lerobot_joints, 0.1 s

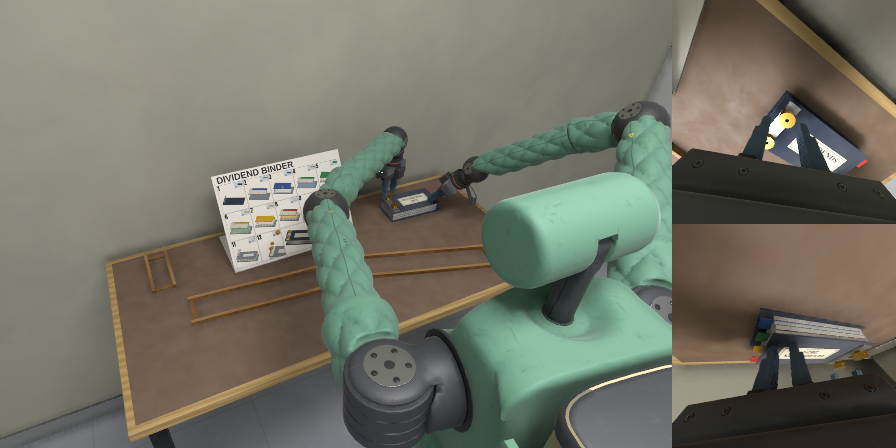R joints -64 143 30 88 145 -14 146, 956 -308 54, 48 39 -78, -63 77 0, 16. L joints 85 -1 -88 45 85 -88 78, 990 -145 82, 0 0 -100, 52 -85 0, 36. Torso joints 579. Base. Camera -267 434 996, 75 -23 -61, -28 -96 2
{"right_j1.pos": -64.3, "right_j2.pos": 143.1, "right_j3.pos": 30.1, "right_j4.pos": 87.8, "right_j5.pos": 144.9, "right_j6.pos": -13.6, "right_j7.pos": 146.4, "right_grip.pos": 15, "left_j1.pos": 85.1, "left_j2.pos": -1.4, "left_j3.pos": -88.2, "left_j4.pos": 44.9, "left_j5.pos": 84.9, "left_j6.pos": -87.5, "left_j7.pos": 77.7, "left_grip.pos": 33, "t1.pos": 578.8, "forward.pos": 0.0, "left.pos": 0.0, "turn_left.pos": 0.0}

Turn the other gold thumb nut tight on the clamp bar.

{"right_j1.pos": -64.7, "right_j2.pos": 143.2, "right_j3.pos": 30.1, "right_j4.pos": 87.5, "right_j5.pos": 144.9, "right_j6.pos": -14.0, "right_j7.pos": 146.3, "right_grip.pos": 15, "left_j1.pos": 84.8, "left_j2.pos": -2.0, "left_j3.pos": -87.7, "left_j4.pos": 43.3, "left_j5.pos": 84.5, "left_j6.pos": -87.6, "left_j7.pos": 104.7, "left_grip.pos": 33, "t1.pos": 578.6, "forward.pos": 0.0, "left.pos": 0.0, "turn_left.pos": 0.0}
